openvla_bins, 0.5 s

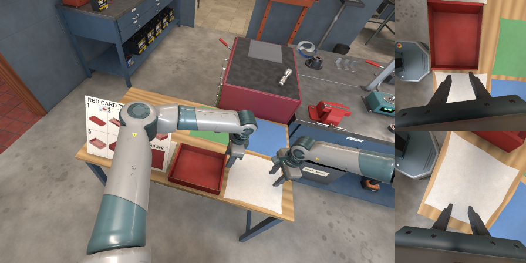R 362 220 860, -8 62 78, -4 -78 62, 49. L 141 123 823, -7 59 80, 7 -80 60, 54. Base. Camera 1650, 8 -62 -78

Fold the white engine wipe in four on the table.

161 137 133 124 157 166 103 154 163 172 118 143 153 102 128 128 128
